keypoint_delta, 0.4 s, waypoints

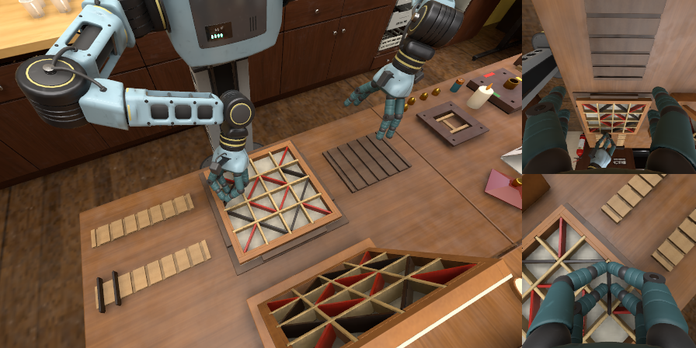R -94 554 312, -16 89 -43, -94 0 35, 0, tips 19 -8 128, 19 5 126, -19 8 131, -19 -8 131. L 271 450 477, -27 95 -12, 42 0 -91, 112, tips 19 66 131, 19 -66 131, -19 -66 131, -19 66 131. Base. Camera 622, -1 83 56, 100 1 0

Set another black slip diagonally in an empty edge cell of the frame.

R500507499502500500502500500t500509496i500487493m500476487r500523488 L499500499500500501500499501t500500500i500500500m500500500r500500500 B500500500
